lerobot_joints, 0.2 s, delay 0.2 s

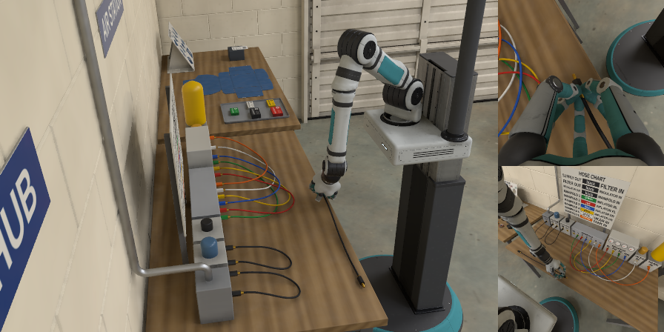R joints -32 44 130 -52 40 -9, 367 41 50, 1 -60 -80, -2 80 -60, 6, tips 0 -10 140, 10 -4 143, 9 7 142, -9 8 142, -11 -4 143. Torso joints 774. Base. Camera 804 1659 1118, -9 -87 -49, -99 13 -5
{"j1.pos": -32.0, "j2.pos": 43.7, "j3.pos": 129.8, "j4.pos": -52.4, "j5.pos": 40.1, "j6.pos": -8.6, "grip.pos": 4, "thumb_x.pos": 0.0, "thumb_y.pos": -10.0, "thumb_z.pos": 140.3, "index_x.pos": 10.2, "index_y.pos": -4.2, "index_z.pos": 142.7, "middle_x.pos": 9.0, "middle_y.pos": 7.0, "middle_z.pos": 142.4, "ring_x.pos": -9.3, "ring_y.pos": 7.5, "ring_z.pos": 142.3, "little_x.pos": -10.9, "little_y.pos": -4.4, "little_z.pos": 142.7, "t1.pos": 774.3, "forward.pos": 0.0, "left.pos": 0.0, "turn_left.pos": 0.0}

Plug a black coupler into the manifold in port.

{"j1.pos": -34.1, "j2.pos": 37.3, "j3.pos": 133.0, "j4.pos": -57.8, "j5.pos": 41.2, "j6.pos": -12.0, "grip.pos": 9, "thumb_x.pos": 0.0, "thumb_y.pos": 5.7, "thumb_z.pos": 128.9, "index_x.pos": -19.0, "index_y.pos": 6.5, "index_z.pos": 116.0, "middle_x.pos": -12.0, "middle_y.pos": -16.3, "middle_z.pos": 115.8, "ring_x.pos": 11.4, "ring_y.pos": -15.7, "ring_z.pos": 116.4, "little_x.pos": 18.5, "little_y.pos": 6.5, "little_z.pos": 116.3, "t1.pos": 774.3, "forward.pos": -0.1, "left.pos": 0.0, "turn_left.pos": 0.0}
